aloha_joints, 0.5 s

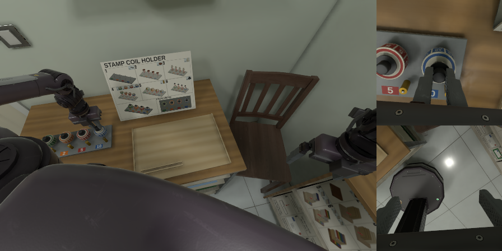R joints -36 128 37 131 -65 19 158, 372 -241 293, 0 0 -100, 0 -100 0, 110. L joints 76 90 -110 84 -56 4 -60, 321 583 76, 0 0 -100, 58 -82 0, 16. Torso joints 849. Base. Head 22 58. Camera 118 28 726, 49 20 -85, 38 -93 0
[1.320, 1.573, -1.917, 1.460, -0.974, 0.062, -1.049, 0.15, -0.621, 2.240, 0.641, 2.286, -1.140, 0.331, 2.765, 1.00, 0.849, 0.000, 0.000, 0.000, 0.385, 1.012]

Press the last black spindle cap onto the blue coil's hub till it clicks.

[1.305, 1.561, -1.926, 1.449, -0.950, 0.067, -1.044, 0.00, -0.621, 2.241, 0.641, 2.286, -1.140, 0.331, 2.765, 1.00, 0.849, 0.000, 0.000, 0.000, 0.386, 1.012]
